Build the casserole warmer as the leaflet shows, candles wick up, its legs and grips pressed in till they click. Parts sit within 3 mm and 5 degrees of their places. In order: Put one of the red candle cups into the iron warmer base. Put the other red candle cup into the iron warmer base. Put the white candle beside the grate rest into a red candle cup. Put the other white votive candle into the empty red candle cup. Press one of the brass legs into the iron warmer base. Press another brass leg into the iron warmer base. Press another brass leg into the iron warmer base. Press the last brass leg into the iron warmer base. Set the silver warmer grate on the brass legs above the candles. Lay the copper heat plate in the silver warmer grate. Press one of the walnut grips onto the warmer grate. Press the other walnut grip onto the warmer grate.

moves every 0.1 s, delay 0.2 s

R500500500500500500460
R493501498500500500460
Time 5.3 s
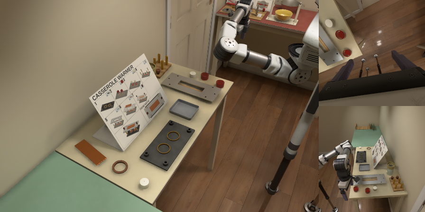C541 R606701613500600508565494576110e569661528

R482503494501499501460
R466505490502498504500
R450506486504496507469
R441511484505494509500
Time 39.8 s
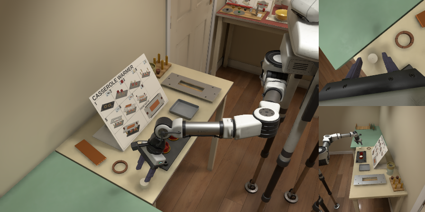C541 R478740411464591477445499584058e589679426

R500519500
R500513500
R500507500
hold
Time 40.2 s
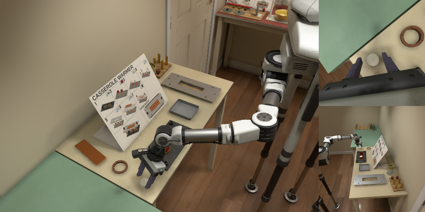C541 R478748410464591477445499584058e589683426

R500500500500499500500
hold
hold
R500500500500500500460
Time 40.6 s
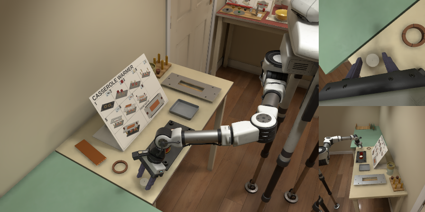C541 R478749410464591477445500583058e588684426

R500500500500500500460
R500500500500500500460
hold
R500500500500500500460
R500500500500500500462
R500498501
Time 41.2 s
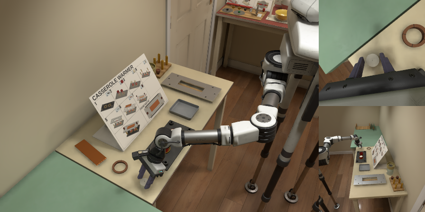C541 R478749410464591477445500583037e588684426

R501488503
R504477508500501500500
R511470523500504500500
R519470541500507500500
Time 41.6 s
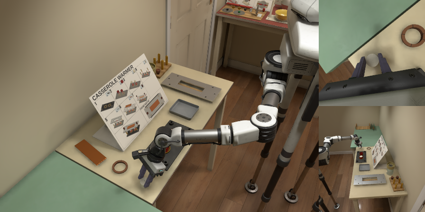C541 R478746411464591477445500583036e589681426

R524477554500508500500
R527486559501508499500
R528494561501508499500
R527499560501508499500
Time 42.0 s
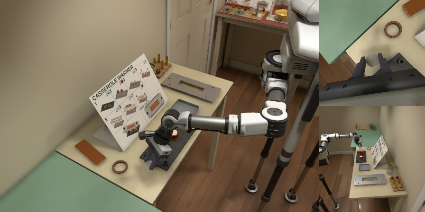C541 R488734433461590481454500589036e598673423

R523505552501506499500
R517508539500504499500
R510507522
R504505509
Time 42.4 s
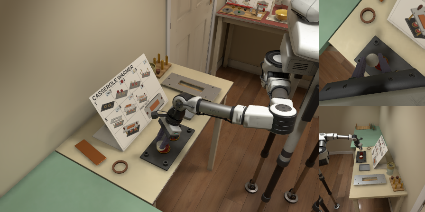C541 R496734453460590484462499592036e600670423

R501503502501500500500
hold
hold
hold
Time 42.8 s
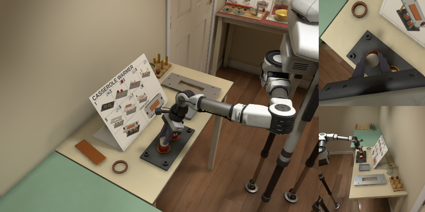C541 R498736457461591485463499593036e600671423

R499504499499500501500
R499509499
R499511500
R499510500
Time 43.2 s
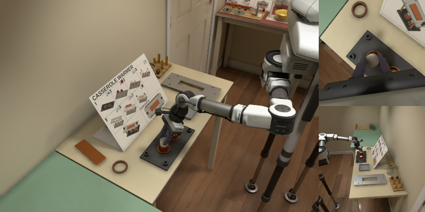C541 R498738456460590484463500593036e600671423

R500510500
R500510500
R500506500
hold
